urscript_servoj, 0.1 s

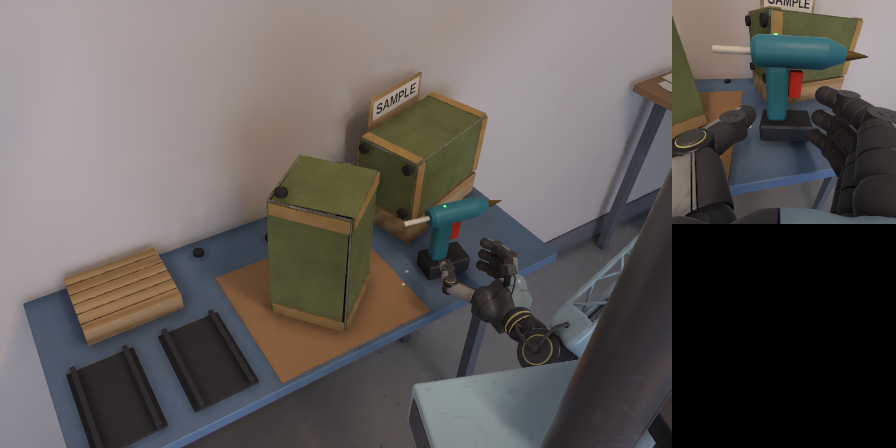R joints 52 83 25 139 133 90 -136, 596 -34 101, 98 16 -9, 16 -99 0, 69, tips 0 -47 176, 30 45 178, 0 45 178, -30 45 178. Torso joints 570. Base. Camera -243 426 986, 74 -16 -65, -19 -98 3
servoj([0.9119, 1.4431, 0.4337, 2.4191, 2.3187, 1.5791, -2.3697])
rq_move(140)
set_thumb([0.000, -0.047, 0.176])
set_index([0.030, 0.045, 0.178])
set_middle([0.000, 0.045, 0.178])
set_ring([-0.030, 0.045, 0.178])
set_torso([0.570])
set_base([0.000, 0.000, 0.0000])

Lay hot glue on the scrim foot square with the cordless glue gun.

servoj([0.8895, 1.4349, 0.4588, 2.3804, 2.3454, 1.5509, -2.3512])
rq_move(139)
set_thumb([0.000, -0.048, 0.176])
set_base([0.000, 0.000, 0.0002])
